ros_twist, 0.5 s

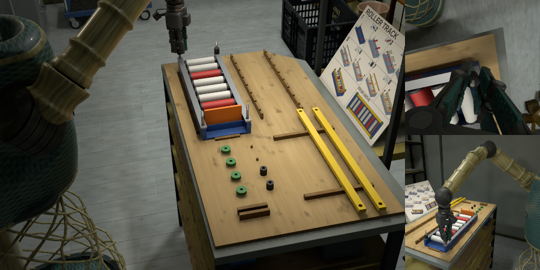R 673 272 109, 0 -1 -100, 71 70 0, 15. Base. Camera 11 -1339 989, 33 73 -60, 89 -45 -5

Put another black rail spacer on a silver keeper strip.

twist: {linear: {x: 0.000, y: 0.000, z: -0.023}, angular: {x: 0.00, y: 0.00, z: 0.00}}
gripper: {position: 0.000}
cmd_vel: {linear: {x: 0.000, y: 0.000}, angular: {z: 0.000}}
